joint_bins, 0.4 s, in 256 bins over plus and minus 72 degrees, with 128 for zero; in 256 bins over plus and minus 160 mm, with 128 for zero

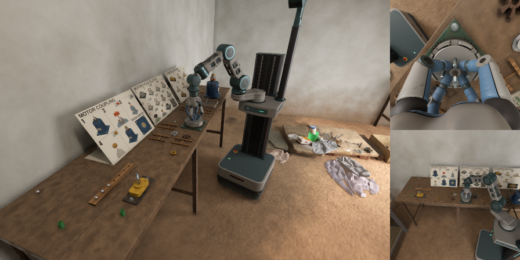R joints 37 -13 28 101 0 51 51, 558 -264 61, 0 0 -100, 26 -97 0, 26, tips 0 -23 156, 23 0 154, 0 22 156, -22 0 156. Torso joints 567. Base. Camera 1525 419 617, -72 -50 -49, -57 82 -1

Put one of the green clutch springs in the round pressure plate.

128 129 123 125 128 136 128 62 128 124 129 133 128 130 128 133 129 123 128 129 128 128 128 128
